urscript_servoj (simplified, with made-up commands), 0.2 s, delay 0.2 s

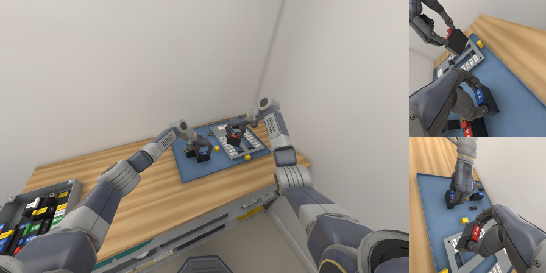R joints 18 62 -20 48 51 -88 -57, 652 -193 170, 0 0 -100, 50 86 0, 38, tips 15 18 124, 24 72 126, 6 72 126, -10 43 56, -22 42 51. L joints 4 65 -62 37 83 -62 -56, 622 -23 69, 0 0 -100, -26 97 0, 42, tips 15 -17 125, 24 -74 126, 6 -74 126, -10 -41 66, -21 -39 59. Torso joints 656. Base. Head -3 43. Camera 118 -5 672, 73 -4 -68, -5 -100 0
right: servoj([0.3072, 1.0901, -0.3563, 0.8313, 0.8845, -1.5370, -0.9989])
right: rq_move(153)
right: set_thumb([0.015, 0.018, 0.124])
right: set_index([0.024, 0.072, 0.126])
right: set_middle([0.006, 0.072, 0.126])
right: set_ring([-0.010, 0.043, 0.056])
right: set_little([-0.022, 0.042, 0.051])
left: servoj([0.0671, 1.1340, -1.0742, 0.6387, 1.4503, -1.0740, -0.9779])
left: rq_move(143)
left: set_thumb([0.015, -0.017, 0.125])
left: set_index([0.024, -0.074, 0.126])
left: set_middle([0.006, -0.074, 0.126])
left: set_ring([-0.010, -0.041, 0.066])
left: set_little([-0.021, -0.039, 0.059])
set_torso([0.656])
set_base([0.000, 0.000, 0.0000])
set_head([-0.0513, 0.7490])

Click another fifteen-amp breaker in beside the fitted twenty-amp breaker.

right: servoj([0.3073, 1.0909, -0.3562, 0.8315, 0.8846, -1.5378, -0.9984])
right: rq_move(191)
right: set_thumb([0.016, 0.035, 0.121])
right: set_index([0.023, 0.064, 0.124])
right: set_middle([0.006, 0.063, 0.123])
left: servoj([0.0717, 1.1359, -1.0736, 0.6482, 1.4483, -1.0801, -0.9706])
left: rq_move(194)
left: set_thumb([0.020, -0.061, 0.108])
left: set_index([0.021, -0.052, 0.119])
left: set_middle([0.005, -0.053, 0.118])
left: set_ring([-0.010, -0.041, 0.063])
left: set_little([-0.020, -0.039, 0.056])
set_base([0.000, 0.000, -0.0002])
